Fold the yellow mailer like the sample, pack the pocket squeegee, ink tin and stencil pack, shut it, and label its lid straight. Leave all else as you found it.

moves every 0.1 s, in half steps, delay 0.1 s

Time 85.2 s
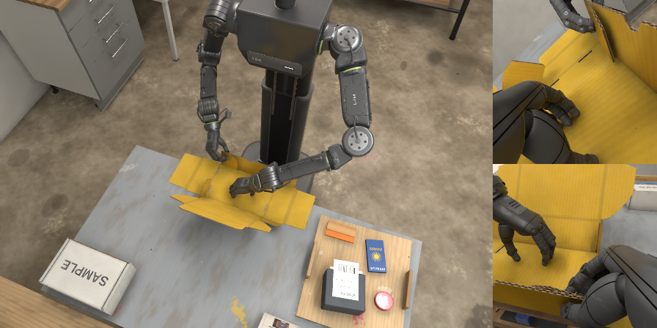C557 R480793444556577469453499412003t511529604i517544603m503545606r489546603l477544592e463760553 L496802411499600499596500471046t513489605i518428606m504432605r489432602l477430592e585729415

hold
R500502500 Li500501500
Li499502500
L507510503t497500500i499498500m500497501r500496500l500496500
L507474503501500497500t497507500i499491499m500490501r500490500l501494499
L509436506501494497500t497516500i500484499m501482501r500485500l501490498
L512416514500482500500t500521499i500485499m501477499r500484500l500489496
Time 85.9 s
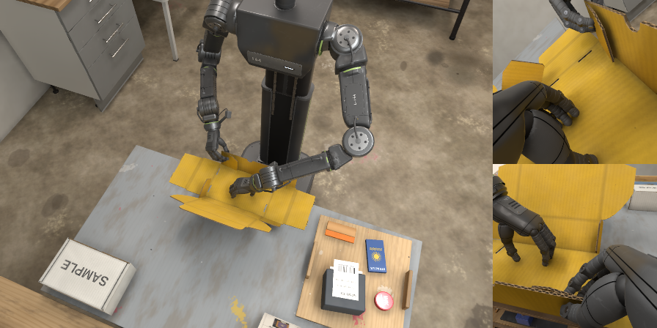C557 R480793444556577469453499412003t511529604i517543603m501544606r489545602l477543592e463760553 L497801412500600500596500471055t511492605i517423605m503426606r489425602l477425591e587728415

L516424525499468503500t502515498i500493500m500486499r501490500l500490496
L520448530501460504500i500497499m499495498r501493500l499493496
L521466532501458504500i500499500m499501500
Rm503489494 L520478530501458504500t501501500m500501500r500498500
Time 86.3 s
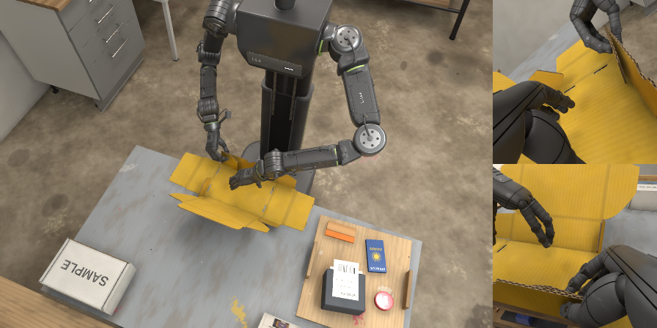C557 R480793444557577469453500412002t512529604i517543603m501544606r489545602l477543592e463760554 L499789414499600499599500486081t512509603i517412605m504409605r490412602l477414587e593724414

L519482528501456504500
L520484530501456504500
L520484530501456504500
L521486529501456504500
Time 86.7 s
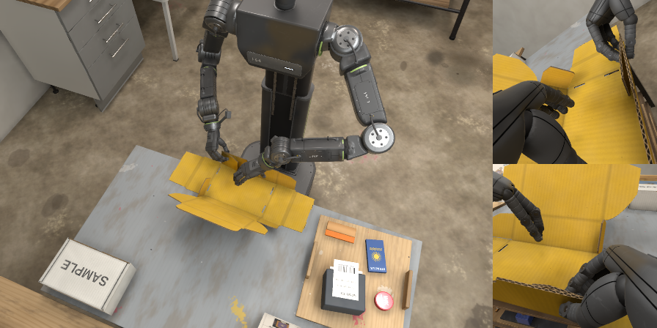C557 R480793444557577469453500412002t513529604i518544603m504544606r490545602l477543592e463760554 L503786419497600499599503511081t513511603i518411604m504410605r490410602l477415587e600728418

L520486527501456504500e523528528
L520486527501456504500e519528526
L521486529501456504500
L520486530501458504500
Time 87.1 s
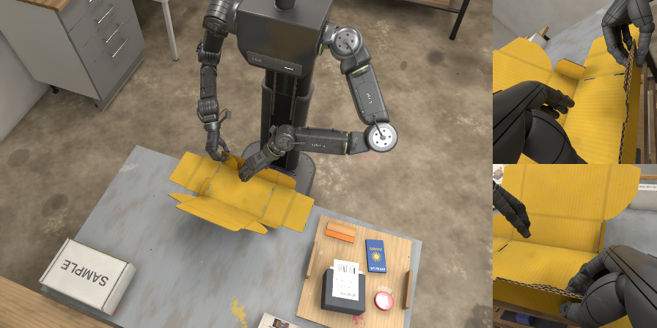C557 R480793444556577469453500412002t513529604i518544603m505544606r490545602l477543592e463760553 L506783425495600499592506539081t513510603i518411604m504410605r490410602l477415587e605734424

L520488530499458506500
L520490530499458506500
L519500528501458504500
L516524525499462503500
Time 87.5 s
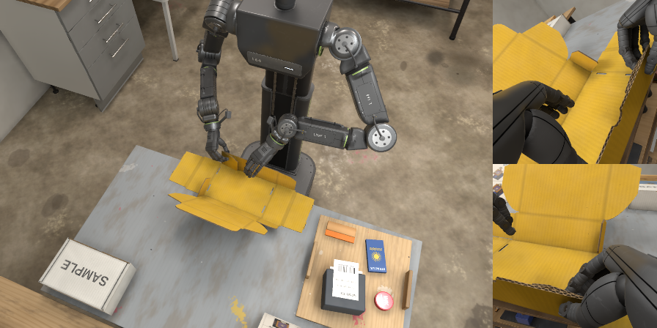C557 R480793444556577469453500412002t513529604i518544603m505544606r490545602l477543592e463760553 L510781429492600497579508561081t513510603i518411604m504410605r490410602l477415587e606740429

L513556520499468503500
L508588509e497534535
L501604497500490500500e494526528
L497594492
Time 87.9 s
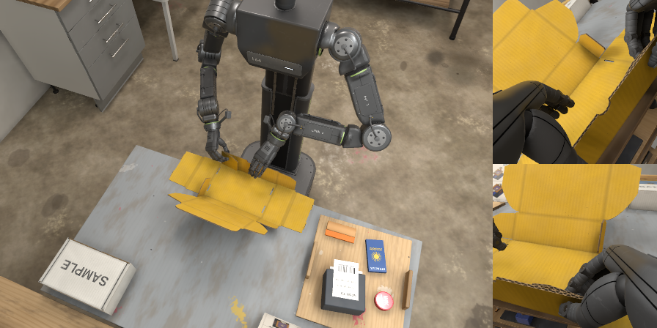C557 R480793444556577469453500412002t513529604i518544603m505544606r490545602l477543592e463760553 L512791432491600496567509574081t513510603i518411604m504410605r490410602l477415587e605746435

Rt501516494i499497499r500498499 L497572492
L499550496
L499536498
L500522500
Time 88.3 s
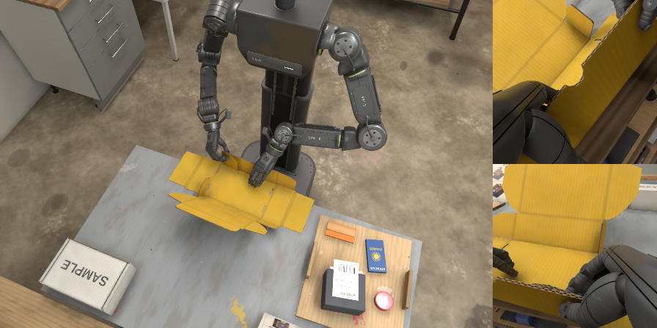C557 R480793444556577469453500412002t513529604i517544603m505544606r489545602l477543592e463760553 L511803430491600496566509574081t513510603i518411604m503410605r490410602l477415587e604749438

hold
hold
hold
Rt501515495 L501512497505504497500m500501502
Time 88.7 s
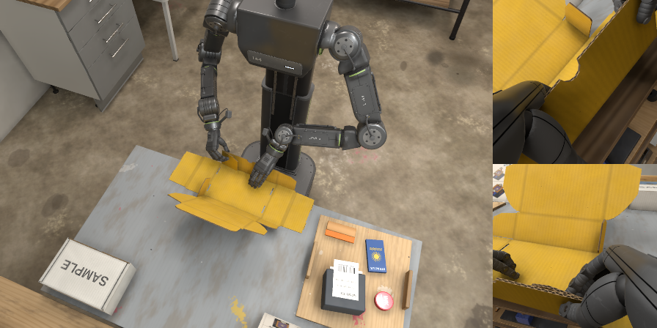C557 R480793444556577469453499412002t512529604i517543603m505544606r489545602l477543592e463760553 L511804430490599493566512574081t513510603i518411604m503409604r490410602l477415587e605749439

R496502498502502499500t501507498i500499500m500495498r500499500 L503512493507514496500m500501502
R493502497502504499500t500499500i500501500m500501500r500501500 L507510488507526493500
R491502497502506499500l500501500 L510510486508534490500m501501503
R488502496500506500500t500499500i500502500m500502500r500502500l500502500 L511510483510538489500
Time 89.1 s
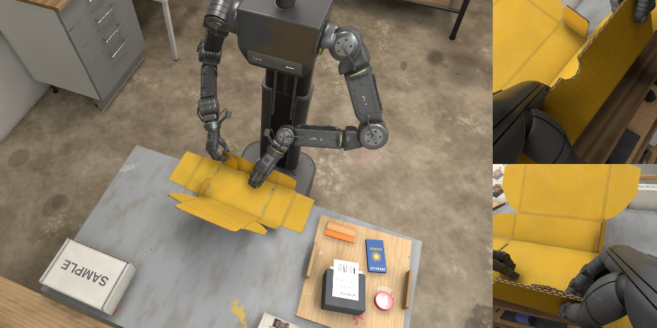C557 R480793444556577469452500412004t513527604i517544603m505544606r489545602l477543592e463760553 L512804430490599494571511570081t513510603i518411604m503410604r490410602l477415587e606747437

R488502496500506500500t500499499i500503500m500502499r500503500l500503500 L511510483510540489500
R486500497t500498499i500504500m500503499r500504500l500504500 L509510485511540488500
R480500499500504500500t500493499i500512501m500513499r500511500l500512500 L509512485510540486500e495452453
R474498500t500487499i500521501m500515500r500516500l499516501 L509512485510540486500e492450451
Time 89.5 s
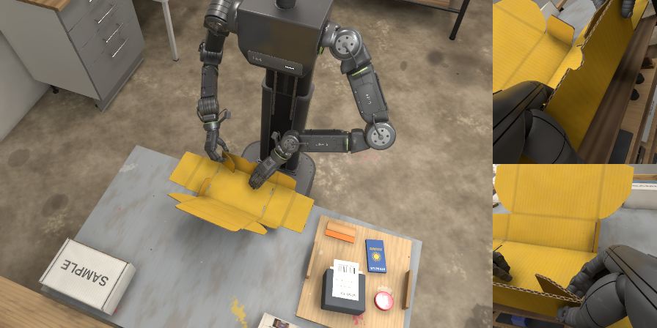C557 R479793444555577467449500414012t513523604i517547603m505547605r489548602l478546592e464760554 L513803428493600497585508552081t513510603i518411604m503411605r490410602l477415587e608741431

R469498504t500483499i501528500m499518500r500519500l499519501 L512512485508540487500m502500502e488448453
R467498505t500483500i501522500m499518500r501514501l498521499 L510512486508538487500e486450457
R467498505t500487501i501513501m499517500r500515500l499518498 L508512490508528490500m503501502
R468498506501498497500t500493501i500504501r500511500l501511497 Lm503501502
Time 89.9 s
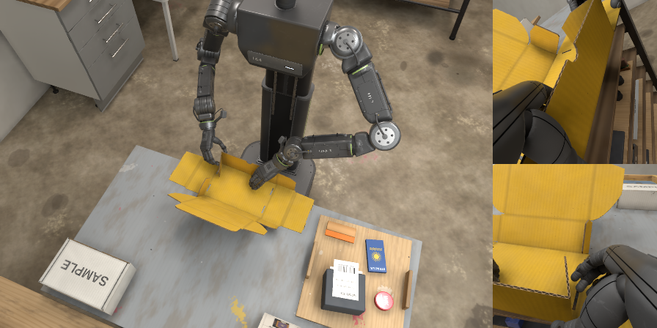C557 R473793445555577466448500415057t513504604i517577604m504570605r490570603l476571592e460759555 L515803425497600501596503529081t513510603i518411604m502410605r490410602l477415587e608731423

R467498515496494486500 L503514498506506491500
R468498524492490474500i500499500
R465498530489486464500l500502500 Lm503502502
R464498533488486460500e364410503
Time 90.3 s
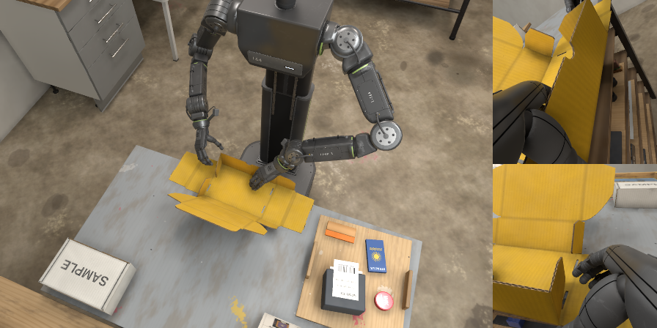C557 R469792448563570467452502412067t513500605i517579605m504578605r489579602l477579590e447752557 L516802424497600501597502525081t513510603i518411604m503409605r490410602l477415587e608730423

R461500532488488460500e377412494 Lm503503502
R459502532493492464500e433444500
R457504540495496463500e500484522
R459504558493496459500e551514541 Lm502503502
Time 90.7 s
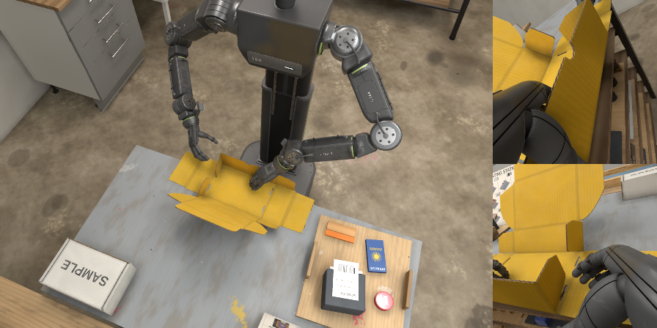C557 R464792453578555469459506409067t513500605i518579605m504579605r489579602l477580590e432741557 L516802424497600501597502526081t513510603i518411604m504409605r490410602l477415587e608730423

R461506580492500455500 Lt500501500
R459510598494502454500
R461534597497506454500
R465568578498508456500 Lt499500500
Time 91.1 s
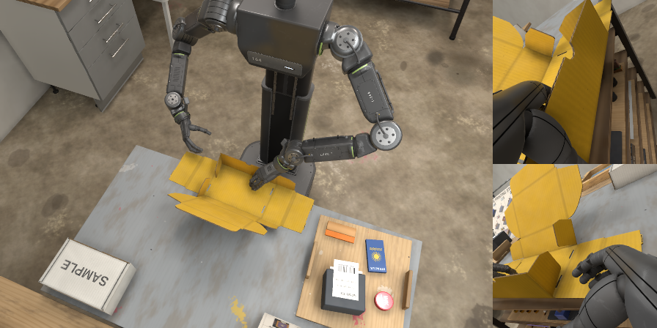C557 R456793467590530467462514409067t513500605i518579605m504579605r489579602l477580590e444744567 L516802424497600502597502525081t513511603i518411604m504409605r490410602l477414587e608730423

R470590546498508461500 Lt499499500m502504501
R473592510499506469500
R475572476500504478500
R473542451
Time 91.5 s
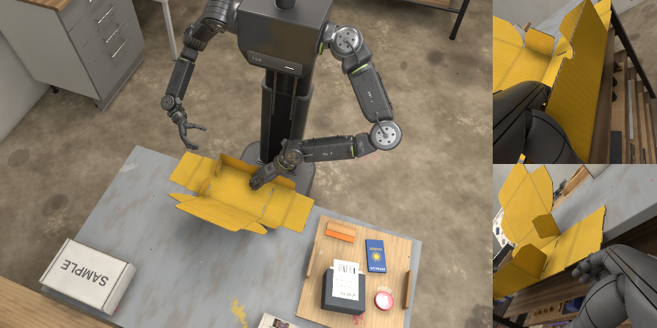C557 R451806475592510463462521410067t513500605i518579605m504579605r489579602l477580590e450753558 L516803424497600502597502526081t512510603i518411604m503409605r490410602l477414587e608730422

R476516449 L502514503m502504502
R484504465
Lt501500500
hold
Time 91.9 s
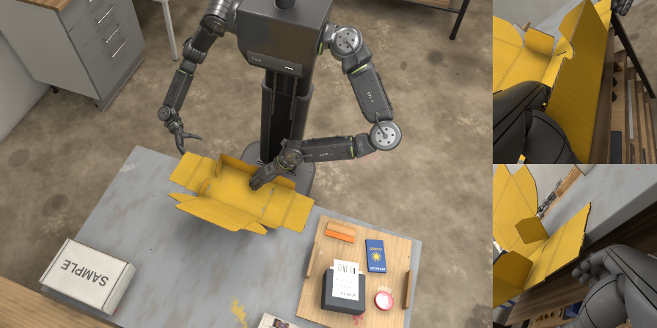C557 R447809467592507462462522410067t513500605i518579605m504579605r489579602l477580590e449756551 L515803424497600502597502525081t512511603i518411604m503410604r490410602l477414587e608730422

Lm502505503
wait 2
Lt500499500
hold
Lt499499500
Lt499499500
R499492498499500503500 Lt499498500
R497468499501496509500e480478525
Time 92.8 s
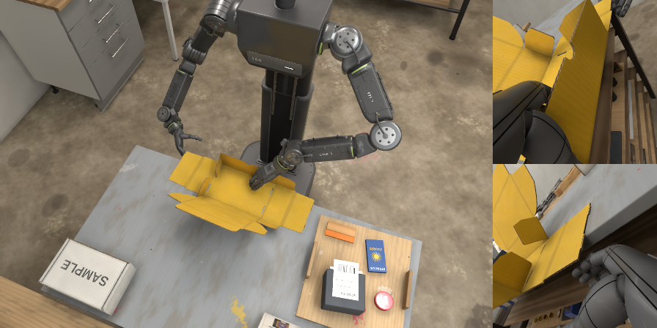C557 R447809467592508462462522410067t513500605i518579605m504579605r489579602l477580590e449756551 L515802424497600502597502525081t513509603i518411604m503410605r490410602l477413586e608730422

R499442498501492516500e469462540 Lt500498500
R501426494500488519500
R506420487499486520500
R512422478499484517500 Lt500499500
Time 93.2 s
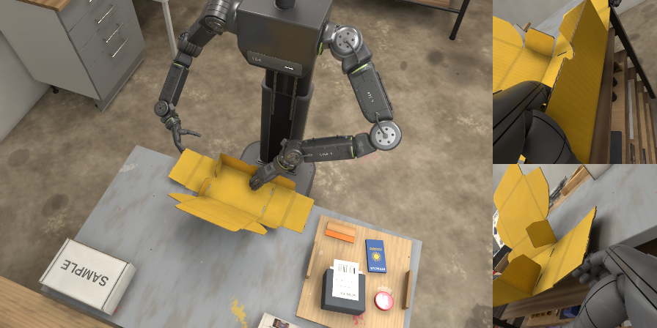C557 R447798467593517468465519408066t513500605i517579605m504579605r489579602l477580590e443749558 L515802424497600502597502525081t513507603i518411604m503410605r490410602l477413586e608730422

R515426469498484516500
R520432458498486511500 Lm502505502
R525440450497488509500 Lt501500500
R528446444498490508500
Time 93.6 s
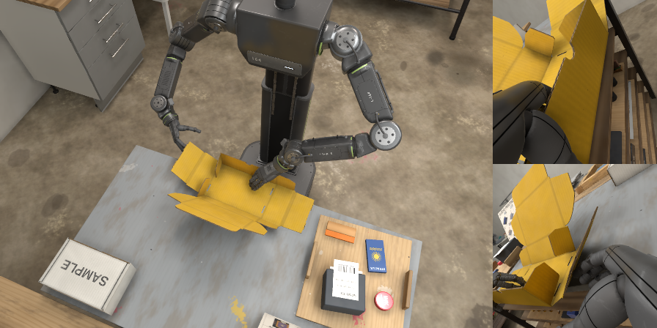C557 R450787461594525476472516405066t513500605i517578605m504579605r489579602l477580590e436744558 L515802424497600502597502525081t513506603i518411604m503410605r490410602l477413586e608730423

R526456438497494507500i501501500 Lt501500501
R515478428498498504500e478510452 Lm502505503
R504502421497504502500e489524440
R496516417497506499500i501501500 Lt500500499
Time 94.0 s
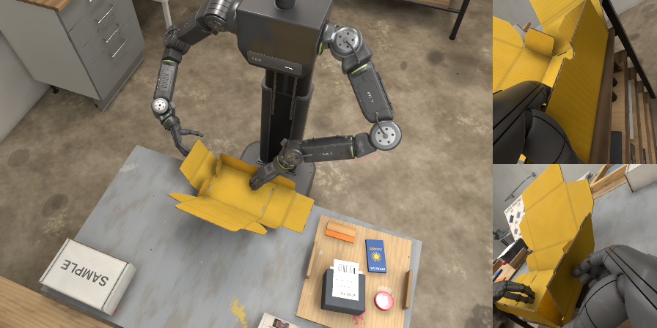C557 R453782451594527478473514405066t513500605i517578605m504579605r489579602l477580590e433744553 L515802424497600502597502525081t514507604i518411604m503410605r490410602l477413586e608730422

R494522413497508499500 Lt499500499m502506502
R494522413497508499500i501501500
R495522412498508501500 Lt499500500
R495522412498508501500
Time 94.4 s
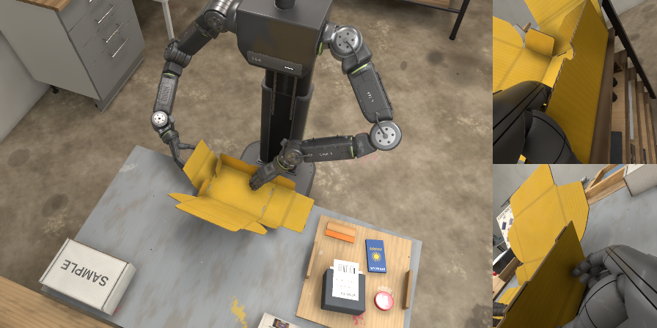C557 R452786436593526474470512406066t513500605i518578605m504579605r489579602l477580590e433750541 L515802424497600501597502525081t513506603i518411604m503410605r490410602l477413586e608730423

R495522412498508501500
R496520414498506501500
R497518416498504501500
R501514421501500502500
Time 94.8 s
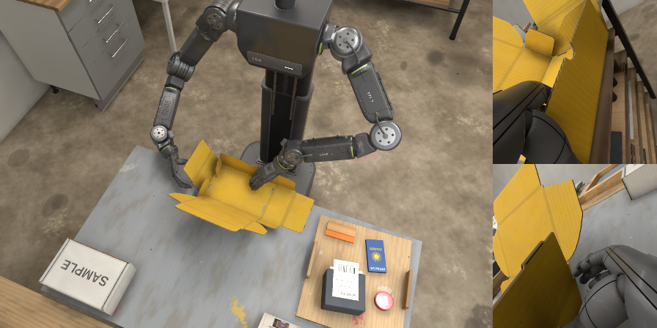C557 R451790419592526470466511407068t512498604i518579605m504579605r489579602l477580590e437756523 L515802424497600502597502525081t513506603i518411604m503410605r490410602l477413586e608730423

R506508429504494502500t501502500i499500500
R517502446507482503500
R526498466507474503500t502503500
R529494493508476502500t502504500
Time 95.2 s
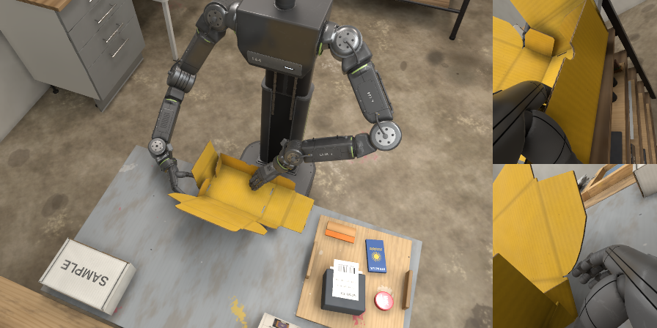C557 R453791410594527479474513404068t511498604i518579605m504579605r489579602l477580590e438755509 L515802424497600502597502525081t513506603i518411604m503410605r490410602l477413586e608730423

R527492516508484502500 Lm502505502
R527488530510494501500i500499500
R526486536510498501500t502501501e475490542
R525476531510502501500t502500501e472486542
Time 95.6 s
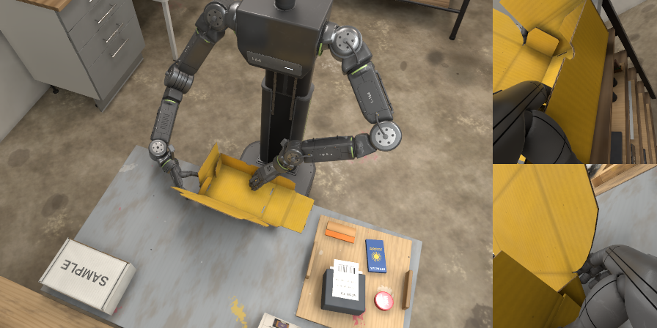C557 R458789413595529486481518404065t512502604i517580605m504579605r489579602l477580590e435754512 L515802424497600502597502525081t513506603i518411604m504410605r490410602l477413586e608730423

R521470525512504500500
R522464519512504500500t502500500i501498500
R521466517510508501500t503500500
R518478510507518500500
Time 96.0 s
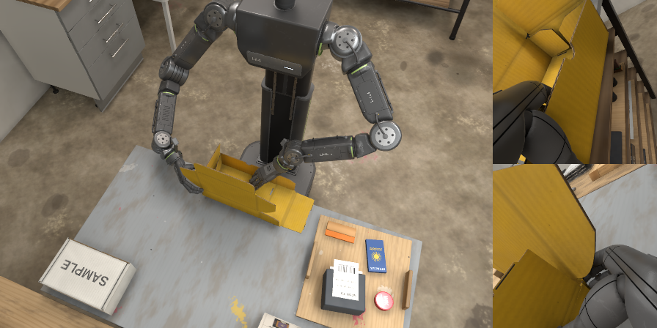C557 R460784417594530486479524405066t511501605i518579605m503580605r489580602l477580590e431751517 L515802424497600502597502525081t513506603i518411604m504411605r490410602l477413586e608730423

R517490503503528501500t504500500i500499500m500498500 Lm501504502
R516500499499534503500
R516506499498536504500r501497500
R518510498497536507500i499500500m500498500 Lt501500500
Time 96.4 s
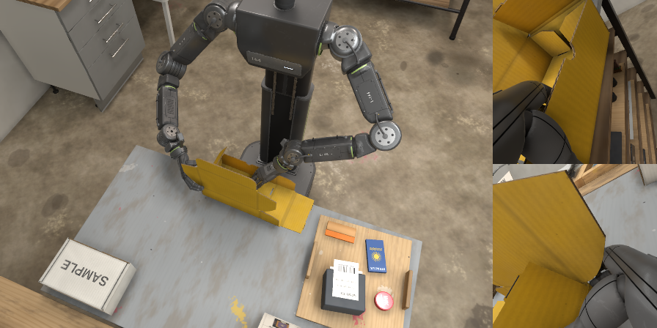C557 R462783417590532470462525411068t512499604i518578605m503579605r489581602l477580590e428749524 L515802424497600502597502525081t513506603i518411604m504411605r490410602l477413586e608730423

R519514497497534509500t504502501m500498500r501496500
R521516496497530509500t502503501i500501500m500498500r500496500
R518518498498524508500t500504501e541534519 Lm501503502
R512514497499516506500t498505501e535528513
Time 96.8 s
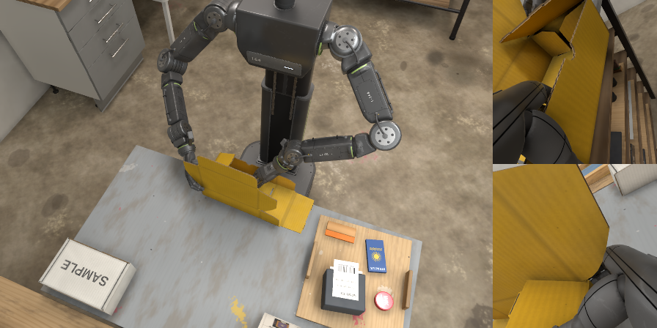C557 R464785416583535456447522418068t517498604i517579605m504578605r490580602l477580590e429749526 L515802424497600502597502525081t514506603i518411604m503411605r490410602l477413586e608730422

Rt497504501i500500501m500501500r499497500e522518507 Lt499500500m501503503
Rt496505500
Rt495505500
Ri500497500m500498500l500499501 Lm501503502
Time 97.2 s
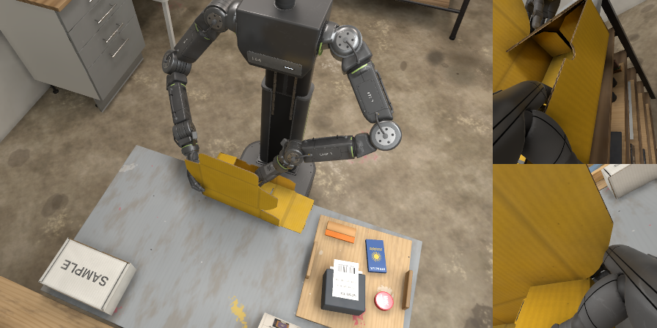C557 R465786416580536452443521421068t517499605i518580606m504578605r490579602l477580590e433752528 L515802424497600502597502525081t513506603i518411604m503411606r490410602l477413586e608730422

Rt496515501i500492501m500495500r499497501l500495502
Rt497524500i500488501m500493500r500496501
Rt498521500
Rt497513498i500494499m500494499r500498500l500496500 Lm501502502
